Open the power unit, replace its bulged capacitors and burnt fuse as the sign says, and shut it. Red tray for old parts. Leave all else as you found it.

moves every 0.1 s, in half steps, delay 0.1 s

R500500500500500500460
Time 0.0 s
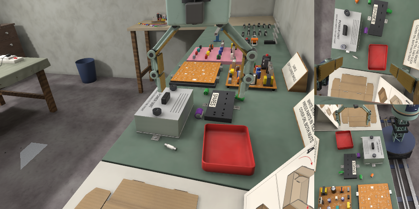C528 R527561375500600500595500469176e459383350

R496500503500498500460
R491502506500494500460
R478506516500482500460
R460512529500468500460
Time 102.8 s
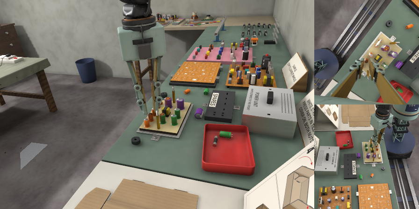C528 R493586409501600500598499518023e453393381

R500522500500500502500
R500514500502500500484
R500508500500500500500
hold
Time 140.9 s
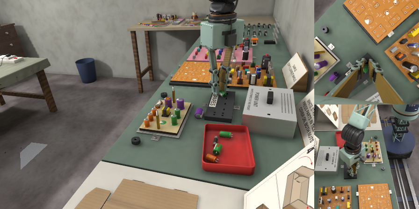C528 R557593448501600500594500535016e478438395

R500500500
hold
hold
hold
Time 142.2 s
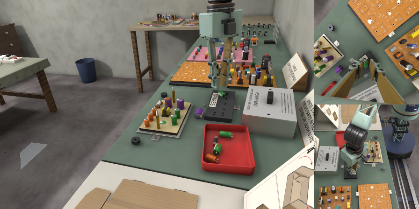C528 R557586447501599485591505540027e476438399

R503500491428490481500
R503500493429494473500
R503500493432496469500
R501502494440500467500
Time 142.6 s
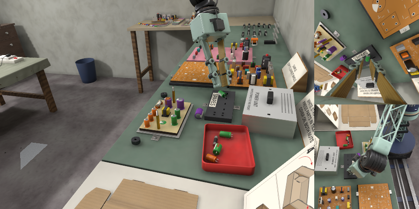C528 R558585445514582444590513541027e470460418

R501510496446502466500
R501512494452502465500
R499522496460502468500
R499534496469502475500
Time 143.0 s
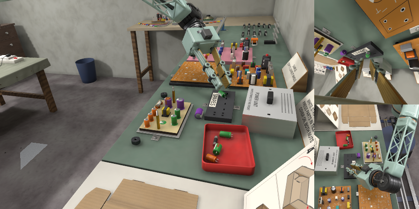C528 R558586445527555421593506536027e464488431

R500540498479502481500
R498532498
R498518498495498495482
hold
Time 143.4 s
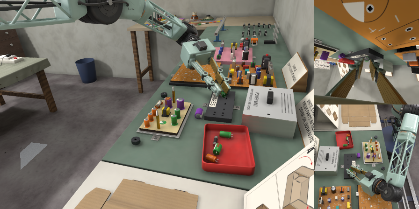C528 R558592445531543415594500534027e461510434

hold
hold
hold
hold
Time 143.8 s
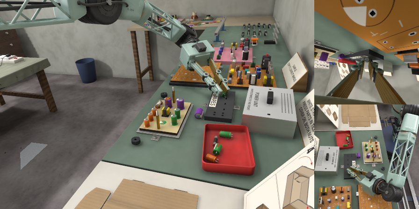C528 R558593444532542415594500535017e460510434

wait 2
R502496500
R502490500502500502500
R502480500508500509500
R502474500517500515500
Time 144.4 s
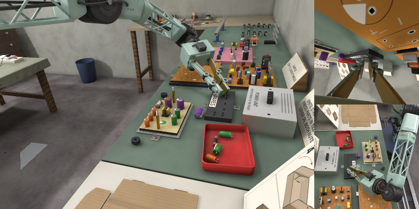C528 R558592444532542415594500535017e460509434

R506476497532502523500
R506486497545504527500
R506490499552506530500
R506492499559510529500
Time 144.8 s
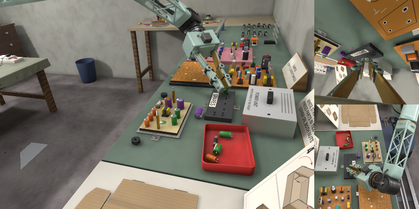C528 R559588444525559424593506536017e464488430

R508494499567514527500
R510494498575518526500
R510494500581524521500
R510492498582530515500
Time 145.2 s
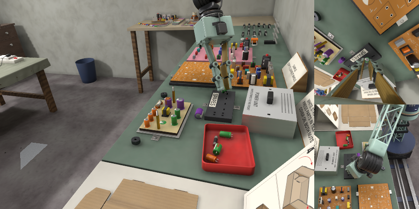C528 R560588444508588453595508532017e473461414

R512490498581536509500
R514490498572540504500
R514494498561542500500
R512502496544536497500
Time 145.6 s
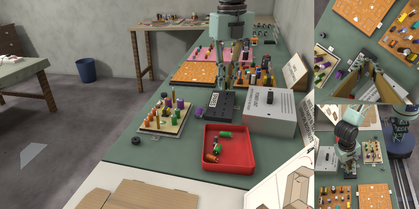C528 R562587443497600503599502511017e481436390

R509508494528526495500
R506512497514514498500
R502514500
R500510502
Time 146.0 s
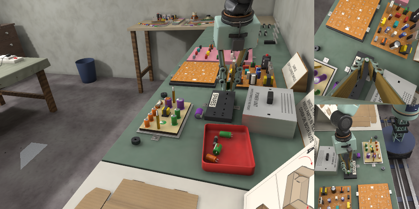C528 R564588443503597525600499492017e483429380

R500504502500500500500
hold
hold
hold
R500502498500502500500
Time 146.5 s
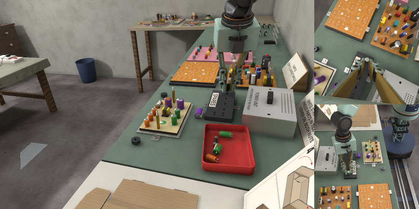C528 R564589443503597525600500491017e483430380

R500506498500504500500
R500508500500506498500
R500510500500506498500
R498512500
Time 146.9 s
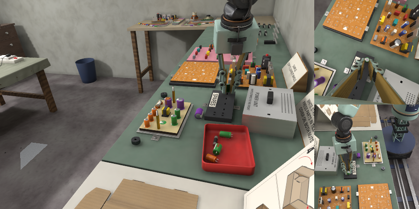C528 R564590443504597525599499488017e483430380

R498512500
hold
R500502500
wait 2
R500502500500500500510
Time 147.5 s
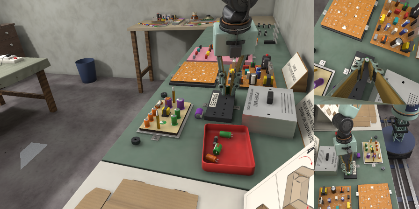C528 R564592443504597525599499487017e483431380

hold
hold
hold
hold
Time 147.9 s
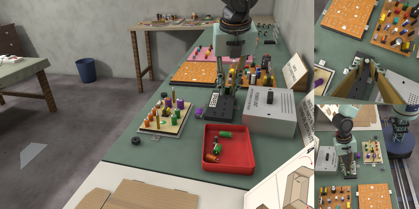C528 R564592443504597525599499487027e483431380

hold
R500494500
R500488500
R500472500498496500500
R500462502496490499500
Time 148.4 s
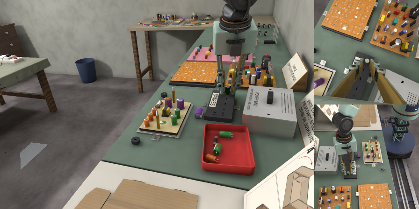C528 R564591443504597525599499488027e483430380

R501462506488478500500
R500474512482464499500
R501492516475454498500
R500502514473452498500
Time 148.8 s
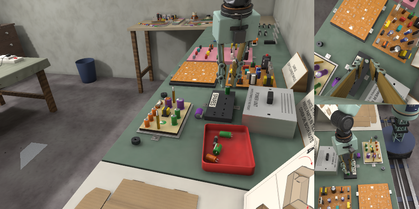C528 R564584444501599517600498507027e481429383

R502516512475460498500
R502526510479470497500
R501524504488484498500
R501518504494494499500
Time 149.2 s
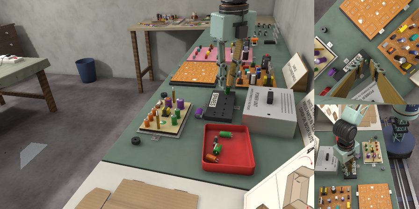C528 R564587447499600501594500534027e481438391

R500510498
hold
hold
hold
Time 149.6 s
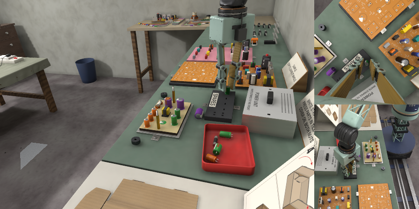C528 R564589447499600500594501534027e481441393

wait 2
R502502500
hold
R500504500
hold
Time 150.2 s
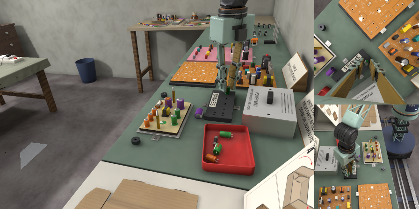C528 R564589447499600500594501534027e481441393

R500500500502500498481
hold
R500498500500500500500
R500502500
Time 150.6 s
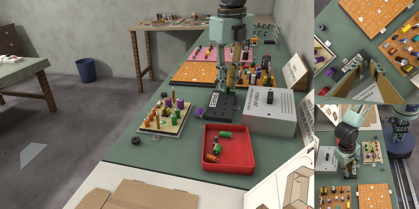C528 R564589447501600501594499534023e481440393

hold
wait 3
R500498500
R500492500
R498472498
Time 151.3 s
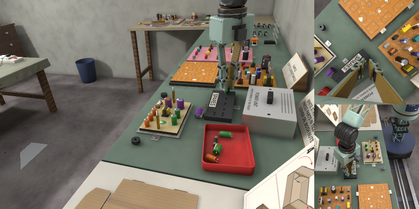C528 R564589447500600500594500534017e481440393

R495454497
R482444487
R466448477
R443464463
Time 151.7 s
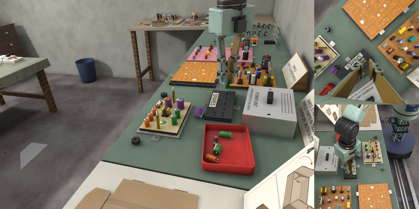C528 R563581446501600500594499534017e478433391

R427482451
R418498443
R415498441
R413498441
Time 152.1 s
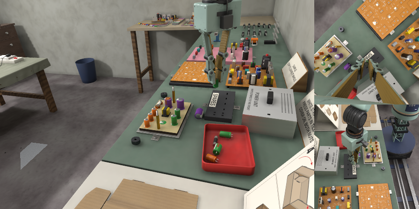C528 R549577436502600501594498534017e471416386

R413500441
R413500441
R413500441
R413500441
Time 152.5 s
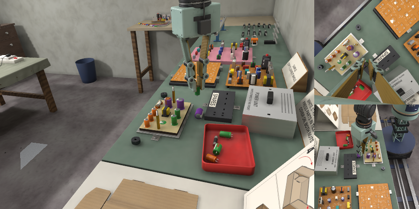C528 R531577424502600501594498534017e463403381

R415502441
R418504443
R422508448
R439520459
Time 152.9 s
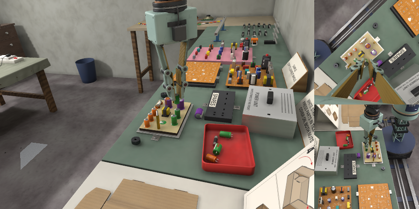C528 R513577412502600501594498534017e457393376

R457534473
R479538485
R491534495
R498524498
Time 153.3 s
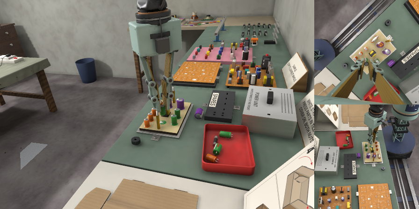C528 R503583405501600500594499534017e457393376

R500514500
R500504500
hold
hold
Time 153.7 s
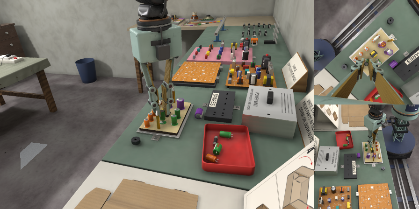C528 R503586405500600500594500534017e459396377

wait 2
R500502500
R500506500
R500510500500498500500
R500512500
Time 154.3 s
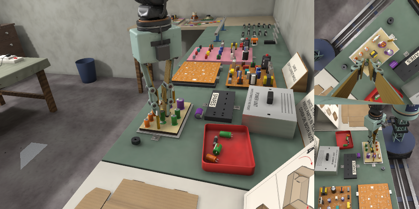C528 R503587405500600500594500534017e459396377

R500514500
R500514500
R500518500
R500520500
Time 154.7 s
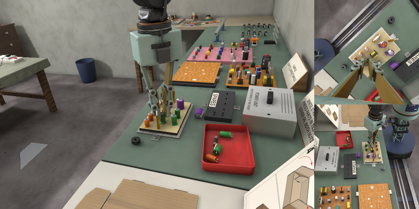C528 R503588405500600500594500535017e460397378

R500518500
hold
hold
hold
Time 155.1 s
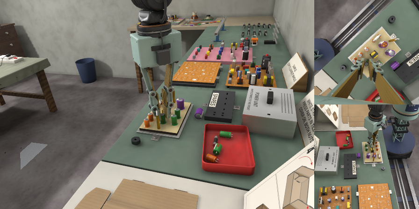C528 R503589405500600500594500535017e460398379

R500510500
R500506500
R500502500
R500500500
R500498500
hold
R500498500500500500500
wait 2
R500498500500500500510
R500498500500500500506
hold
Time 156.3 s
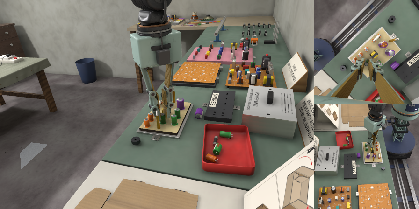C528 R503589405500600500594500535017e460398378

hold
hold
hold
R500496500
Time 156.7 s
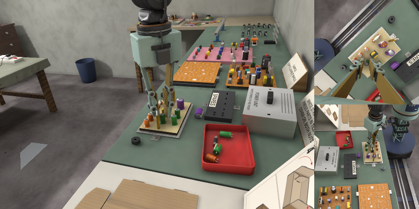C528 R503589405500600500594500535023e460398378

R500488500
R500472502500496500500
R501458504500490500500
R504456513500476500500
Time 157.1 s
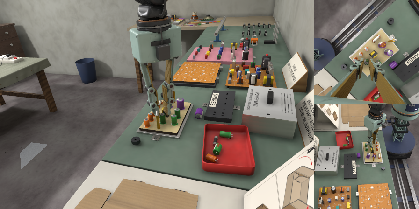C528 R503585405500600500593500536023e458396377

R506462523500460500507
R507480531500444500500
R510492537500434500500
R511500541500430500500
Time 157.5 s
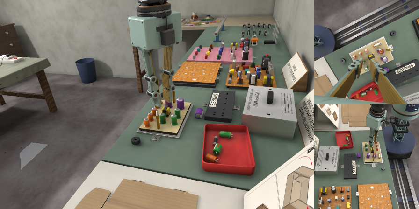C528 R504578410500600500576499564030e454391377

R509502541500428500500
R509500541500426500500
R511500541500428500500
R511500541502428500500
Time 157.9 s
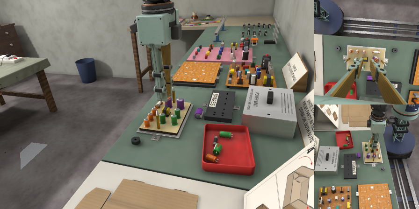C528 R506578419500600499533501594030e454394382

R511502541502428500500
R508506535502438500500
R507514529502448500500
R503524518502466500500
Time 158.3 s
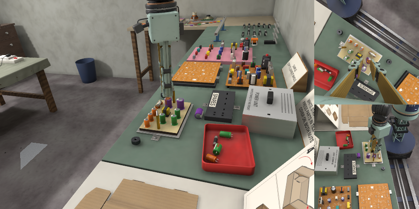C528 R508579427500600499485501599030e454397386

R502530510502482500500
R501532504
R500530502
R500524500
